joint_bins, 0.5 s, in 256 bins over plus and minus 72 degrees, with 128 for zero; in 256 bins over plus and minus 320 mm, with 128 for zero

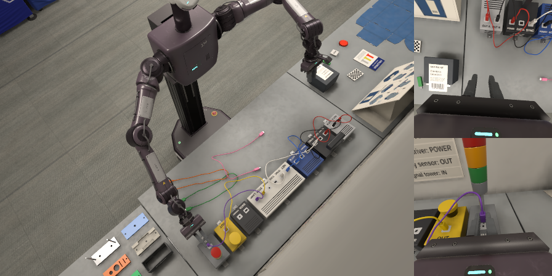R joints 70 53 -119 47 19 4 -71, 725 -530 94, 91 0 -41, 0 -100 0, 12. L joints 113 73 -113 98 -75 0 -66, 514 411 213, 25 0 -97, 0 -100 0, 26. Torso joints 760. Base. Camera 946 -539 1438, -40 24 -88, 67 74 -10

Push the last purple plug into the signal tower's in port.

128 127 128 127 128 128 128 0 128 128 128 128 128 128 128 60 128 128 128 128
